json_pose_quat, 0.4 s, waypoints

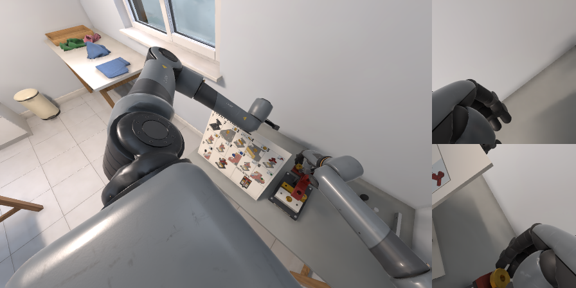R 586 36 931, 0 -1 -100, 71 71 0, 23, tips 17 27 123, 25 67 124, 6 67 124, -13 40 65. L 577 320 975, -7 18 -98, -94 -34 1, 35, tips 16 -21 124, 26 -72 125, 6 -73 125, -13 -40 67. Base. Head 50 55. Camera 97 55 1535, 37 44 -82, 77 -64 0
{"right": {"position": [0.586, 0.036, 0.931], "rotation": [0.003, 0.383, 0.924, -0.002], "gripper": 0.023, "thumb": [0.017, 0.027, 0.123], "index": [0.025, 0.067, 0.124], "middle": [0.006, 0.067, 0.124], "ring": [-0.013, 0.040, 0.065]}, "left": {"position": [0.577, 0.320, 0.975], "rotation": [0.053, -0.815, 0.571, 0.080], "gripper": 0.035, "thumb": [0.016, -0.021, 0.124], "index": [0.026, -0.072, 0.125], "middle": [0.006, -0.073, 0.125], "ring": [-0.013, -0.040, 0.067]}, "base": [0.000, 0.000, 0.000], "head": [0.877, 0.959]}

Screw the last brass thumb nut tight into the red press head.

{"right": {"position": [0.585, 0.037, 0.931], "rotation": [-0.001, 0.505, 0.863, -0.002], "gripper": 0.003, "thumb": [0.020, 0.056, 0.113], "index": [0.024, 0.052, 0.120], "middle": [0.006, 0.053, 0.119], "ring": [-0.013, 0.041, 0.060]}, "left": {"position": [0.576, 0.321, 0.975], "gripper": 0.034, "thumb": [0.017, -0.022, 0.124]}}
